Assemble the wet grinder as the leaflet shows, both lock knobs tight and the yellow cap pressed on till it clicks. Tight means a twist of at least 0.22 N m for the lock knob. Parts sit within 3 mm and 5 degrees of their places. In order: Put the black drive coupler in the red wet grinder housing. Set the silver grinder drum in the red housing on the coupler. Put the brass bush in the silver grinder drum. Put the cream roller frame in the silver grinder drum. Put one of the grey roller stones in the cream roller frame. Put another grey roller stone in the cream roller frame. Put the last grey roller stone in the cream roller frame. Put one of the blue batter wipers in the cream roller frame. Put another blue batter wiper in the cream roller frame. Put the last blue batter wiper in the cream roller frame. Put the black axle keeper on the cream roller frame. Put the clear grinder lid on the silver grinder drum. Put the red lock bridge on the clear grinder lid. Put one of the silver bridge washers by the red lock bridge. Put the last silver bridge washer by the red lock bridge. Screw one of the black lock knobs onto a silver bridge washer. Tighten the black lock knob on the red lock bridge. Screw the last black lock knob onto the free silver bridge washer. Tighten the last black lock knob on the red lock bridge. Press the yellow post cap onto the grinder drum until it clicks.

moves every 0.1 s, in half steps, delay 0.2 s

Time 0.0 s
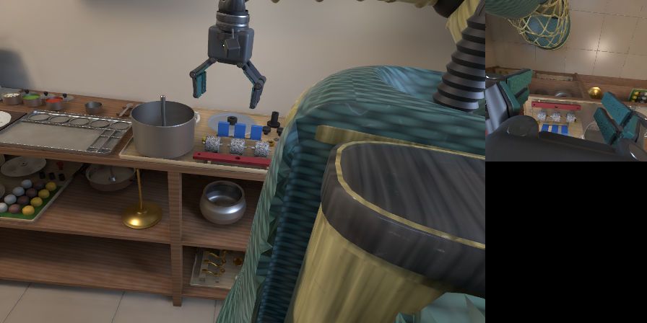C533 R498564411500600500403500525112e616501434

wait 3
Re499494502
R500502500e498490504
Re497488505
Re497488505
Re497484505
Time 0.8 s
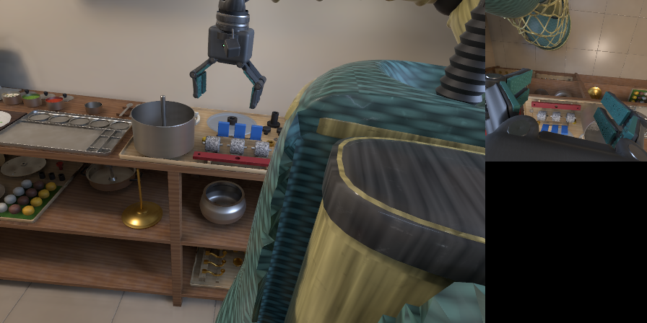C533 R498564411500600500403500525112e616499434

Re496482507
Re496480507
Re496478507
Re496476509
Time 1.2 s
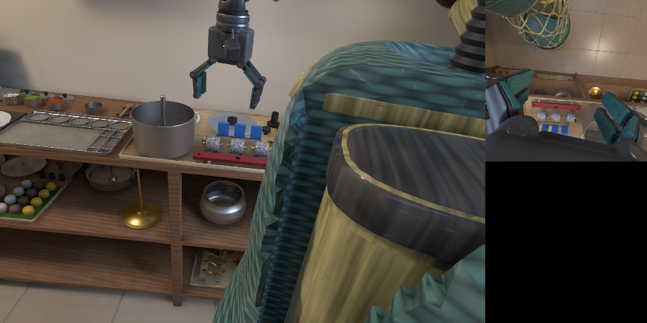C533 R498564411500600500403500525112e615496435

Re496474509
Re494474508
Re494476508
Re494476508
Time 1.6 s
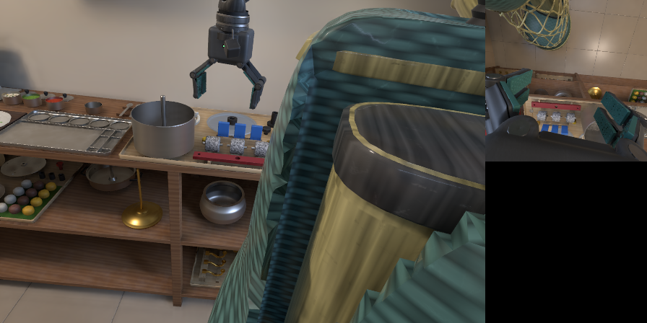C533 R498564411500600500403500525112e614491437

Re494476508
R501498498e494476508
Re494476508
Re494474508
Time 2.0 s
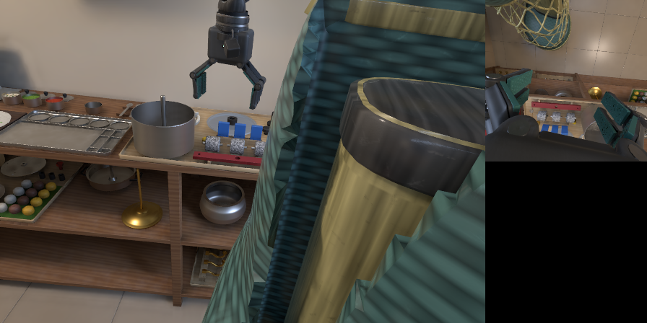C533 R498564411500600500403500525112e613486439

Re492474507
Re492474507
Re492476507
Re493478505
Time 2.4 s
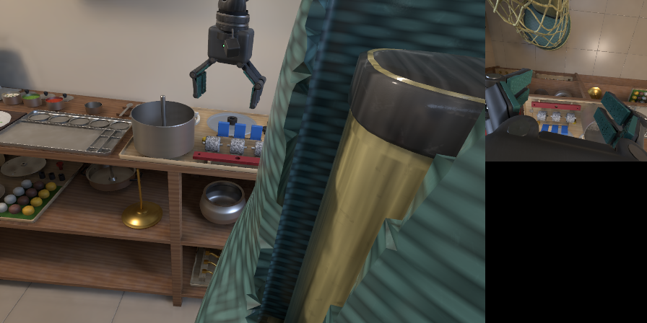C533 R498564411500600500403500525112e611480441

Re496482505
Re496484505
R500496500e496486503
Re496488503
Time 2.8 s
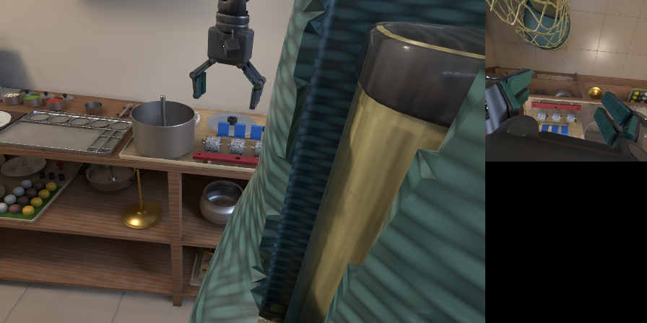C533 R498564411500600500403500525112e609475442

hold
Re499494502
hold
hold
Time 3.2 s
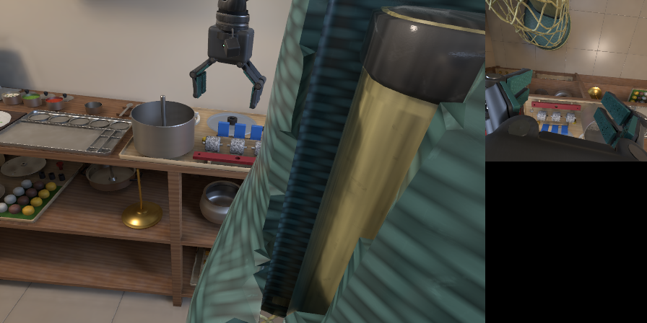C533 R498564411500600500403500525112e609473443

hold
hold
hold
B500500504
B500500510
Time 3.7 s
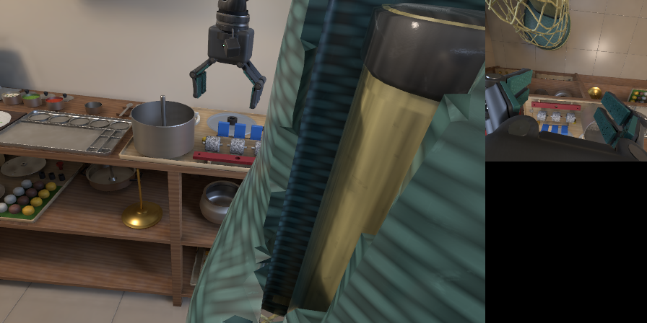C533 R498564411500600500403500525112e609473443

B500500517
B500500524
R498500499 B500500531
B500500537
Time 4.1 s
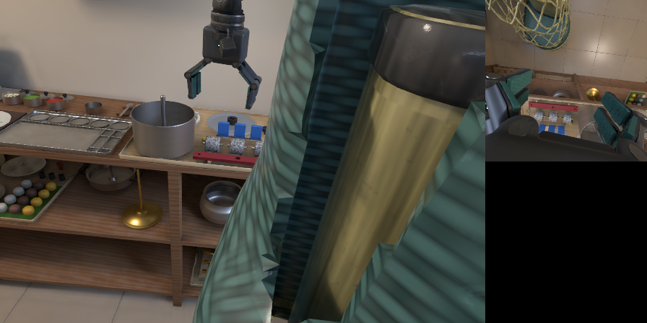C533 R494564409500600500402500522112e605473444

B500500543
B500500550
R498500499 B500500556
B500500560
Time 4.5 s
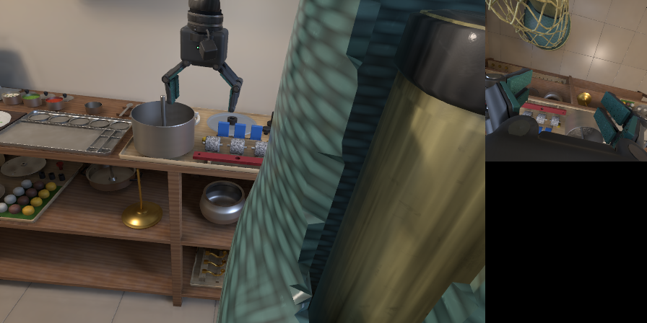C533 R484564401500600500401500510112e591473449

R499498497 B500500565
B500500569
B500500573
B500500577
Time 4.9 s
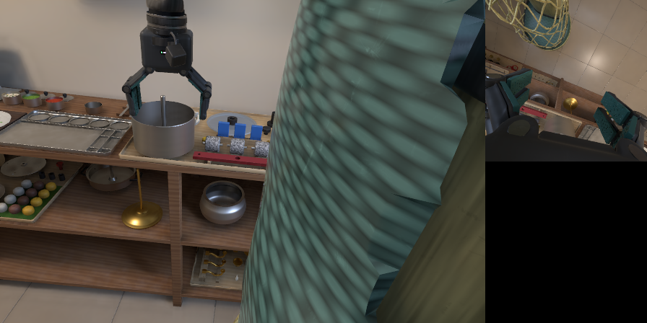C533 R469564385500600500400500491112e567473452

B500500580
B500500582
B500500583
B500500584
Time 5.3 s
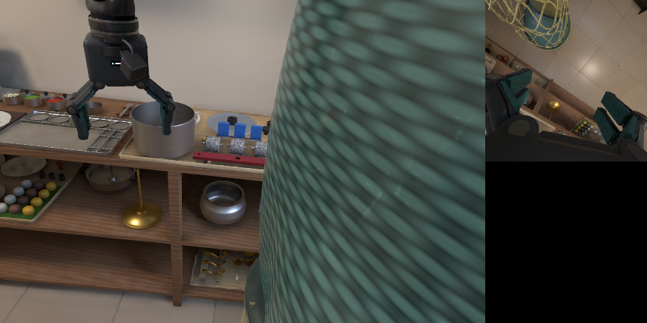C533 R456564363500600500405500468112e535473451

B500500584
B500500584
B500500583
R501500498 B500500581
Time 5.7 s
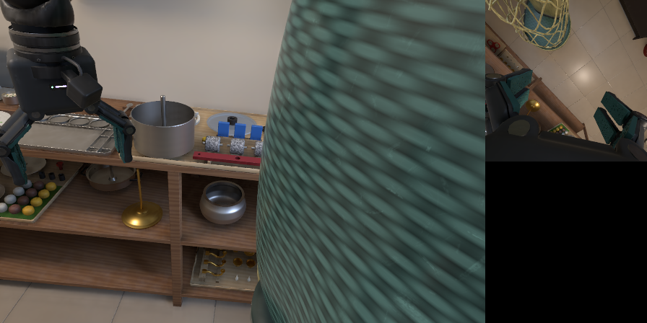C533 R448564336500600500416500445112e502473441

B500500580
B500500577
R500500500 B500500574
B500500570
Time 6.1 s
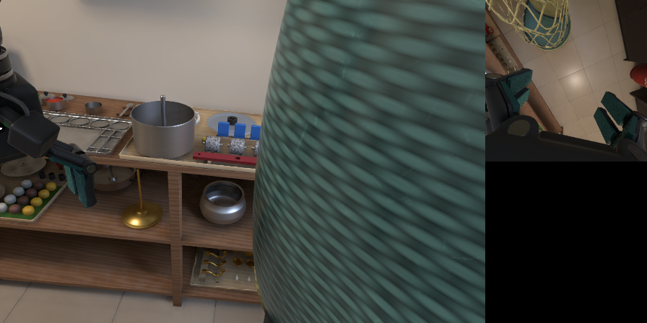C533 R447564309500600500432500426112e474473424

B500500566
B500500561
B500500556
B500500550
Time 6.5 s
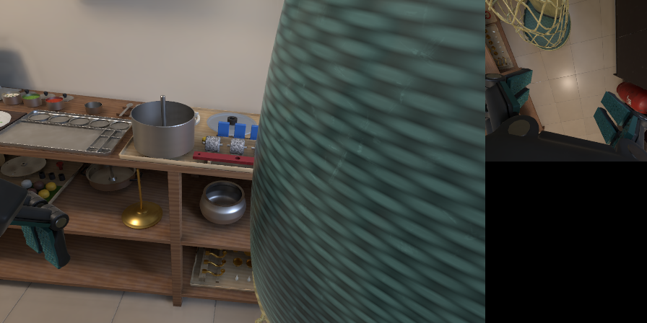C533 R451564286500600500449500414112e453473404

B500500544
B500500538
R499500502 B500500531
B500500525
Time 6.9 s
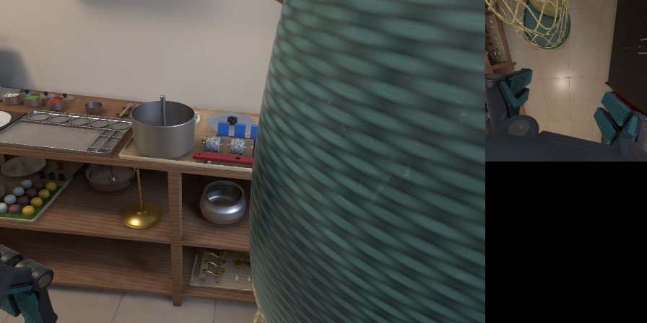C533 R457564271500600500462500407112e441473386

B500500518
R501498503 B500500511
hold
B504500500
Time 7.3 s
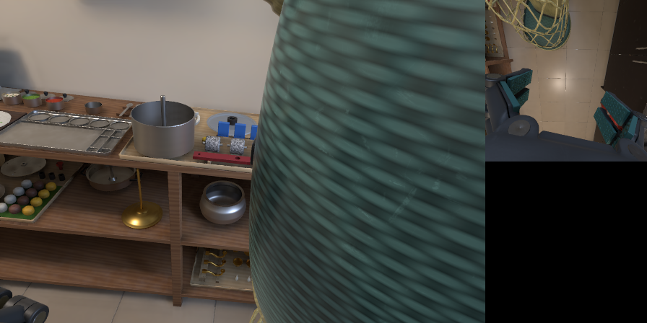C533 R460564264500600500469500405112e436473377

R500500500 B510500499
B516500499
B522500500
B529500500
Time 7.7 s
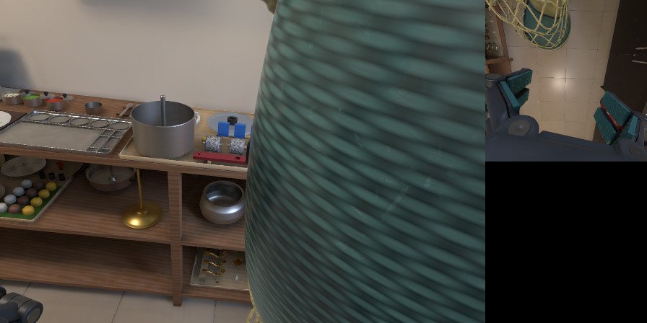C533 R458564265500600500469500405112e433472377

B535500500
B540500500
B546500500
B551500499
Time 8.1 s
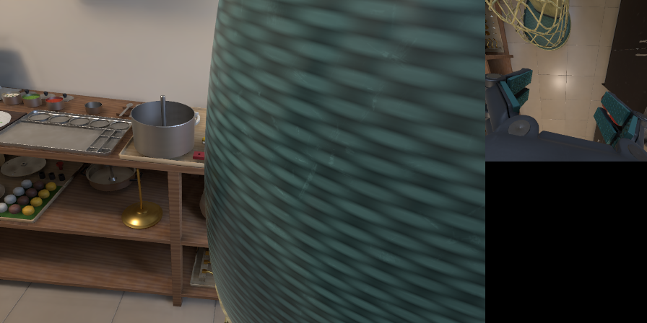C533 R445564269500600500469500405112e422473381

B555500500
B558500500
B562500500
B565500500
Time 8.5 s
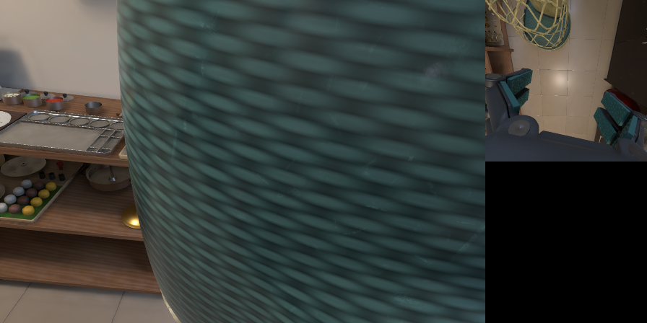C533 R423564276500600500469500405112e401473387

B567500500
B568500500
B570500500
B570500500
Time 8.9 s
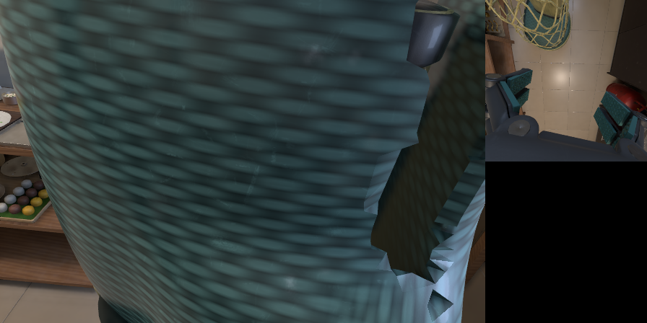C533 R396564285500600500469500405112e375473396

B569500499
B567500499
B566500500
B564500500
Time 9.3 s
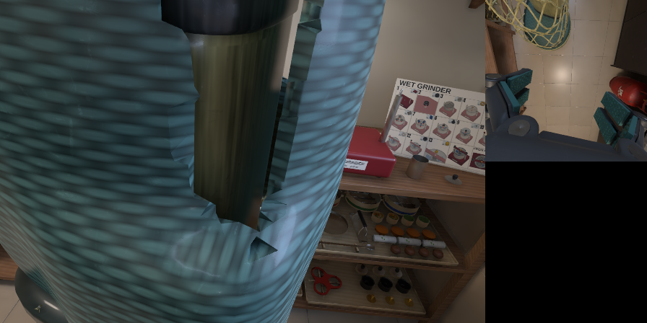C533 R367564294500600500469500405112e346473405

B561500500
B558500500
B553500500
B549500500
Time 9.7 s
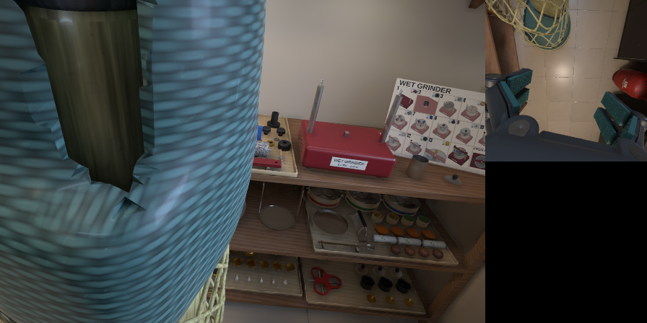C533 R341564302500600500469500405112e319473414

B544500500
B538500500
B533500500
B527500500
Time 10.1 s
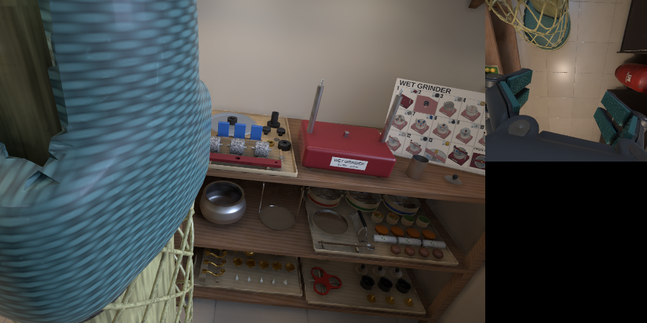C533 R321564309500600500469500405112e299473421

B520500500
B514500500
B508500500
B502500499
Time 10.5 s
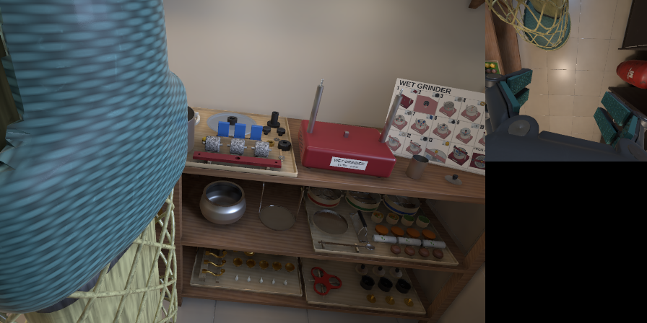C533 R311564312500600500469500405112e287473424

B500500495
B500500489
B499500483
B499500478
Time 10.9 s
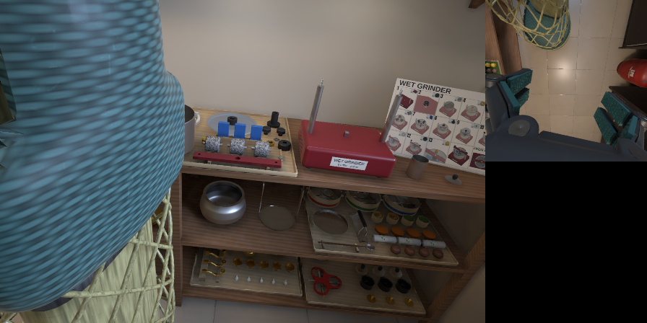C533 R310564313500600500468500405112e286473426

B500500472
B500500467
R499500502 B500500462
B500500456
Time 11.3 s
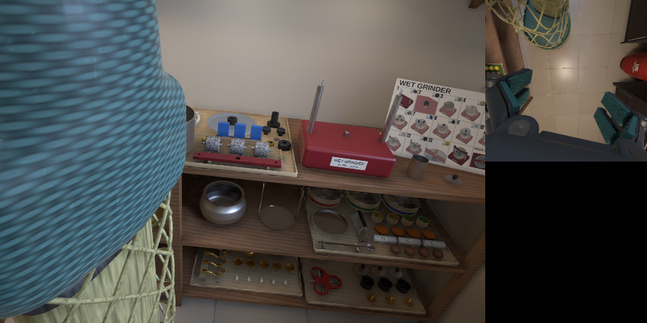C533 R306564320500600500461500408112e290473433

B500500451
B500500447
B500500443
B500500439
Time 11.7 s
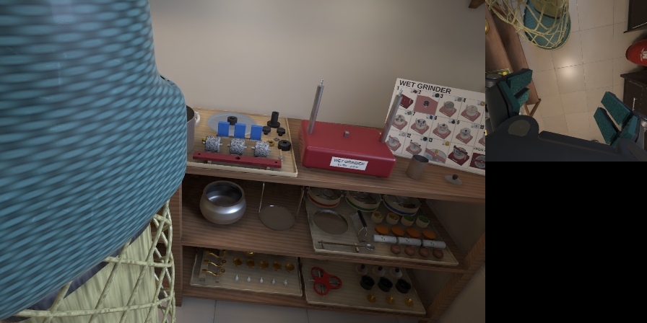C533 R301564335500600500449500414112e300473448

R499500502 B500500435
B500500431
B500500427
B500500425
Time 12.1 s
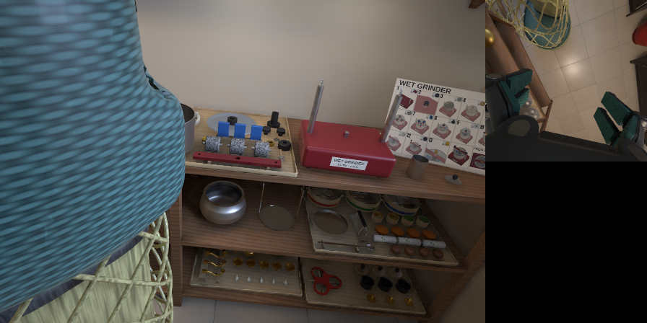C533 R296564356500600500433500425112e317473466

B500500422
B500500420
B500500418
B500500417
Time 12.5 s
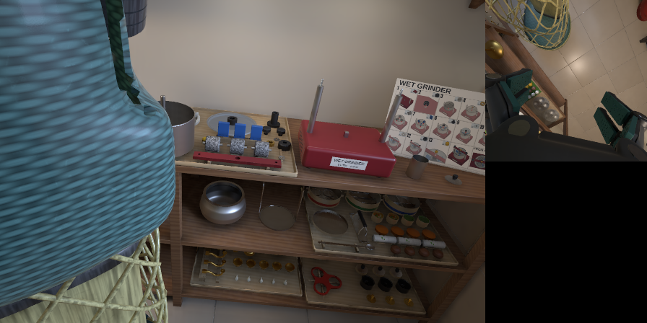C533 R297564382500600500418500443112e342473484

B500500415
B500500414
B500500414
B500500415
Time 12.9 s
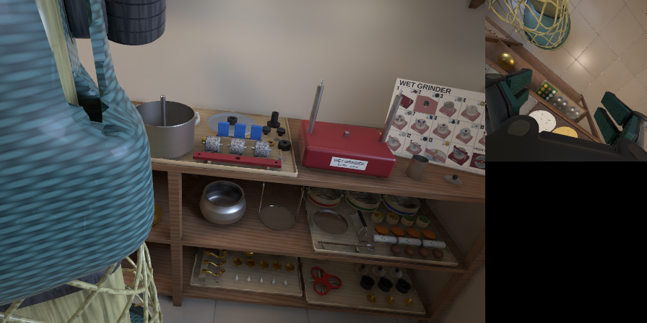C533 R305564409500600500406500465112e374473497

B500500415
B500500416
B500500417
B500500418
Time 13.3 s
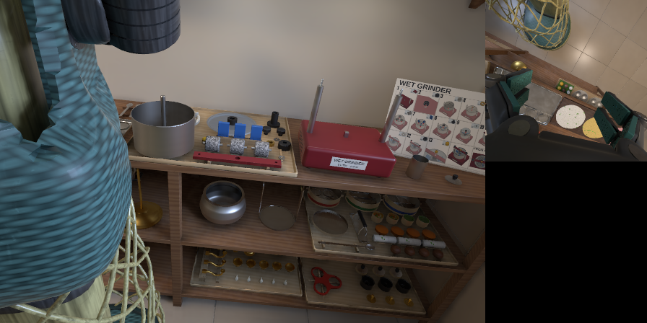C533 R319564434500600500400500491112e409473501

B500500420
B500500422
B500500425
B500500428
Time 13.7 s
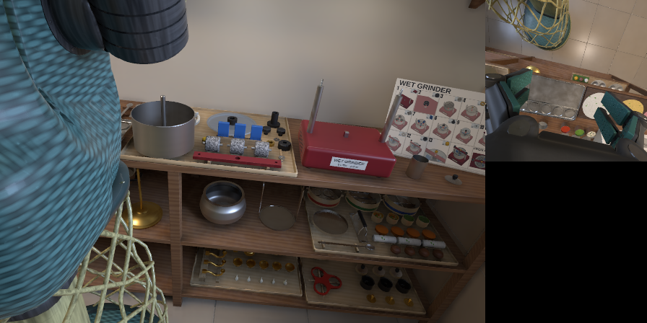C533 R339564453500600500401500515112e442473496

B500500432
B500500435
B500500439
B500500443
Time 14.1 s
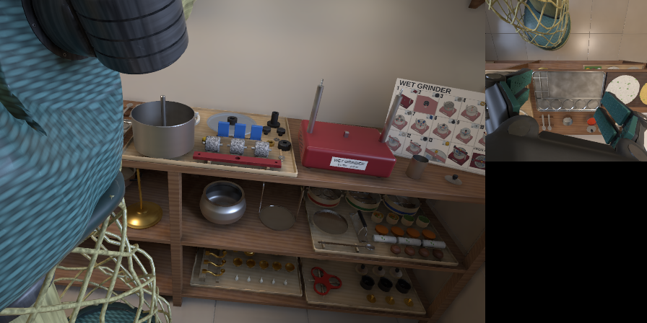C533 R359564466500600500407500536112e470473486

B500500447
B500500452
R498500499 B500500457
B500500462
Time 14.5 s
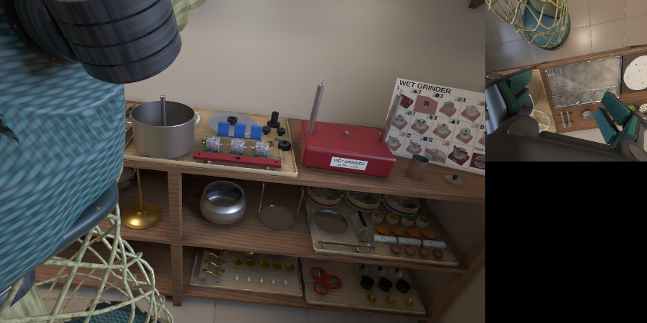C533 R377564472500600500414500551112e490473473

B500500468
B500500473
B500500478
R498500499 B500500484
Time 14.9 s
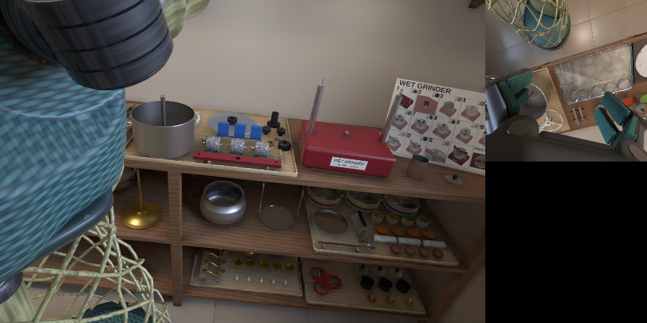C533 R388564475500600500420500561112e502473462

B500500490
B500500495
hold
hold
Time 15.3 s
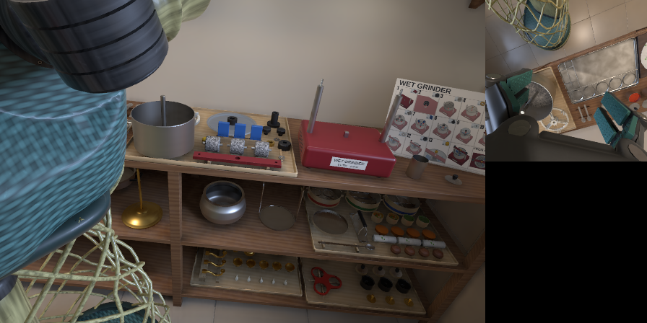C533 R393564475500600500423500564112e507473457

R502486501500502500500
R508474502500504500496
R525478503500510500500
R543494508500518500500
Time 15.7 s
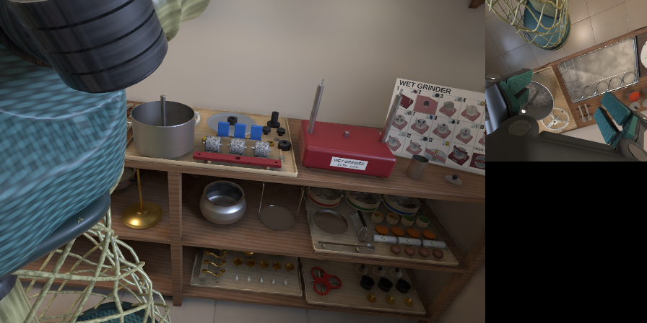C533 R393562476500600500424500565112e507472457

R563512513500528500500
R575526515500534500494
R580532514500536500500
R582532515500536500500
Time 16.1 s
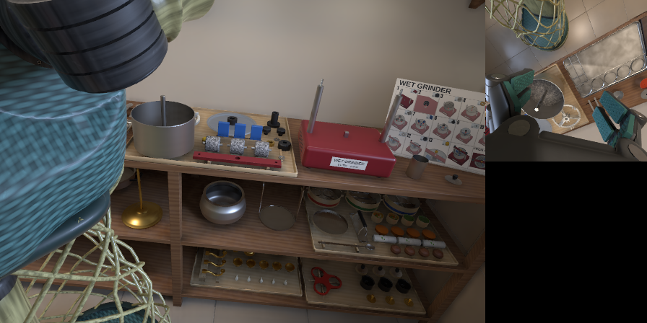C533 R404562478500600500435500576105e515470452

R583532516500538500500
R583532516498538499495
R582532515498536499500
R581532517501536498500
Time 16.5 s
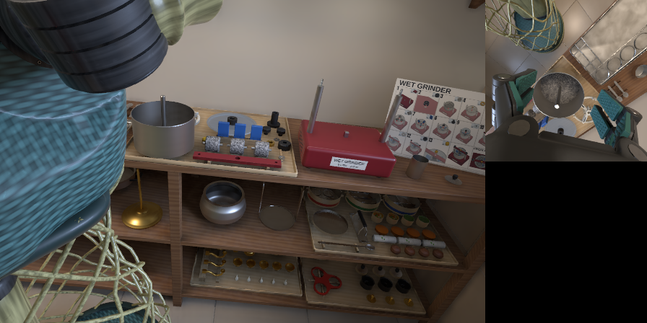C533 R422569481499600500459499591099e528472445

R583532516501538498500
R583532516500538500495
R582532515500536500500
R581532517501536498500
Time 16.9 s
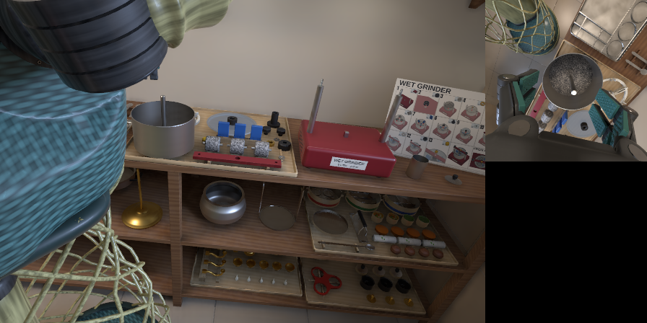C533 R440577484500600500487500599094e540474437

R581530517501538498500
R582530515500538500494
R583532516500536500500
R583534516500536500500
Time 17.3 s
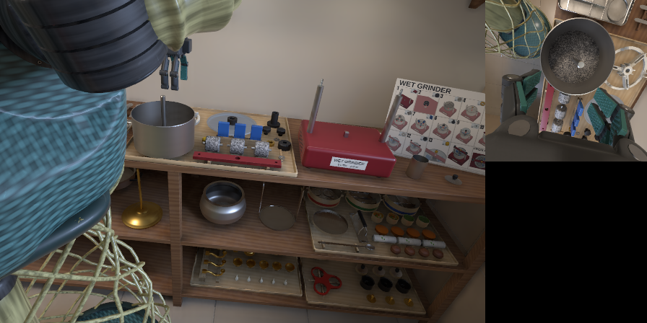C533 R459583488500600500515500599089e550476429

R582532518499538497500
R581532517499538497495
R581532517501538498500
R582532515500536500500
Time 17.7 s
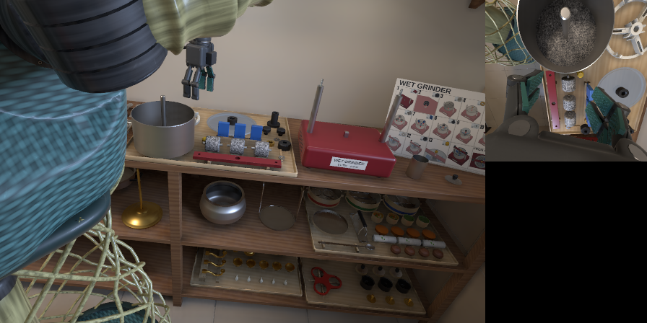C533 R477591492500600500542500591083e558480422

R583530516500536500500
R582532515501538498494e527524473
R581532517501538498500
R581534517500536500500
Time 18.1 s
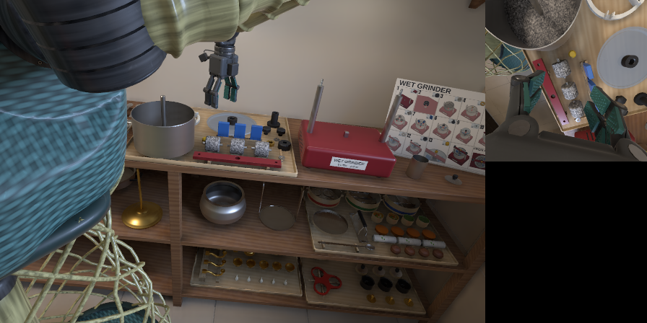C533 R496598495500600500566501575078e564484415

R582532518500536500500
R582532515501538498495
R582532515501538498500
R581532517501536498500
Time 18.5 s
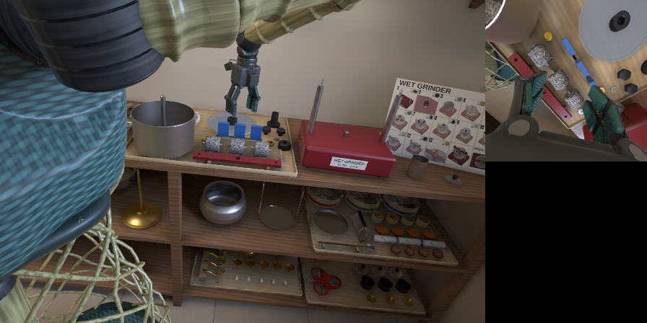C533 R514605499499600499585501553072e569490410

R582532518501536498500
R582532518501538498494
R581532517501538498500
R579530516501536498500
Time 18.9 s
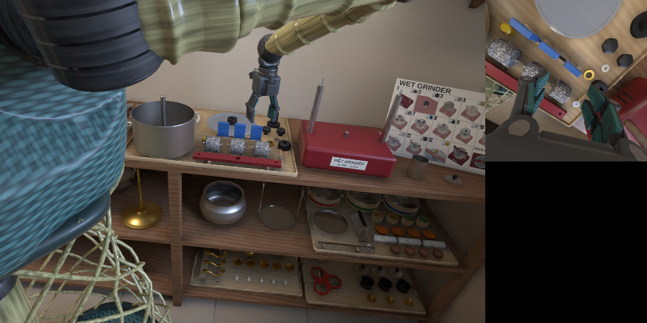C533 R532612502500600500596500527067e572494407

R572528513500532500500
R563528513500528500500
R550530511501522498500
R536532509501516498500
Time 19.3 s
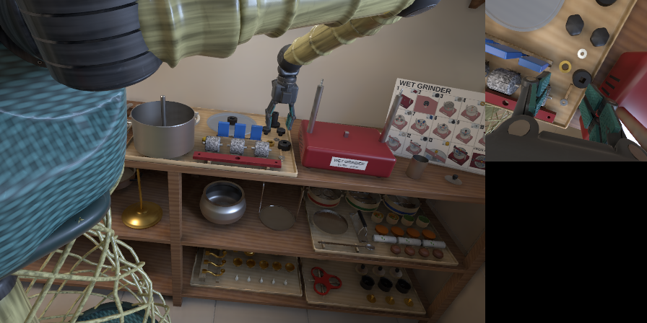C533 R548619505499600499600501501064e574500405

R520530505501510498500
R510528503501506498500
R502522501
R500516500
